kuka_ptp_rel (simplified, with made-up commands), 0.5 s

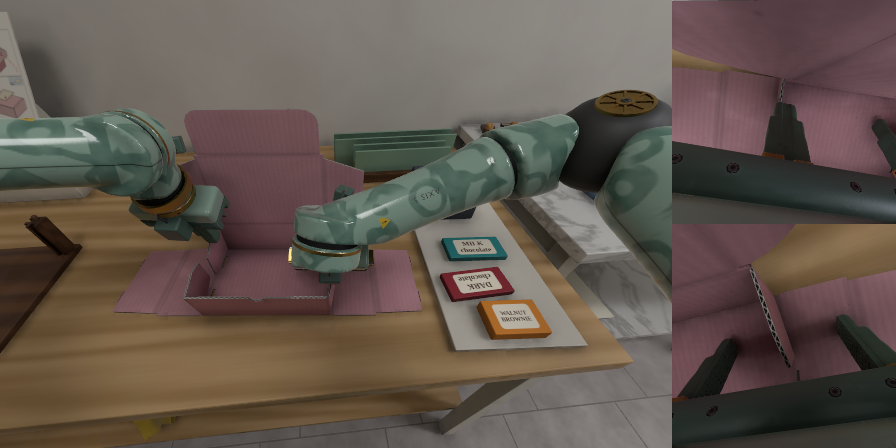R joints 115 17 -110 114 -148 97 -98, 535 -54 819, 49 -7 -87, -16 -99 -1, 105. L joints 128 39 -113 110 107 -78 82, 576 151 883, 32 -6 -94, -21 -98 -1, 0. Torso joints 181. Base. Head -8 44. Camera 227 -19 1218, 71 -10 -69, -14 -99 -1

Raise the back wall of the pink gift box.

R: PTP_REL {A1 2.46, A2 -0.96, A3 -3.27, A4 0.37, A5 -0.89, A6 -2.28, A7 3.29}
L: PTP_REL {A1 0.35, A2 -0.11, A3 -0.88, A4 0.06, A5 -0.21, A6 0.85, A7 -0.21}
L: GRIP(0.3)
SET_torso({t1 1.4})
